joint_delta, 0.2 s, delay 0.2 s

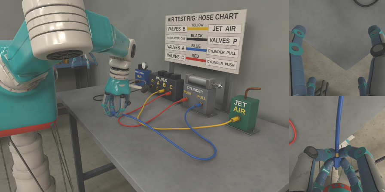R joints 114 103 -110 137 113 -75 -133, 284 -341 115, -11 12 -99, -99 -4 10, 14, tips 0 -12 120, 12 0 120, 0 15 122, -15 0 122. L joints 104 89 -87 123 -69 86 -36, 370 326 171, 0 0 -100, 0 -100 0, 126, tips 0 73 123, 73 0 123, 0 -73 123, -73 0 123. Torso joints 383. Base. Camera 45 -945 385, 48 82 -31, 86 -51 -1

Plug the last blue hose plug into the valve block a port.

R500496500497501501501486t500520486i471500477m500465473r535500473 L499499499498499499498500 B499497544
